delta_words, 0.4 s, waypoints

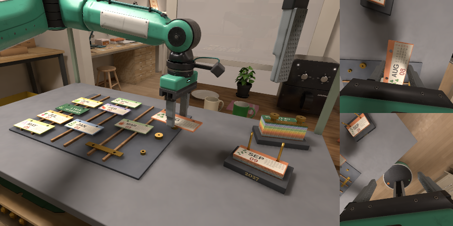R 159 53 179, 0 100 0, 51 0 -86, 110. L 29 250 498, -1 100 0, -54 -1 -84, 57. Base. Camera 387, 2 43 90, 100 -4 0

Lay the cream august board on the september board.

R near 1 L right 142 near 27 cw 4 close 11 B500500500
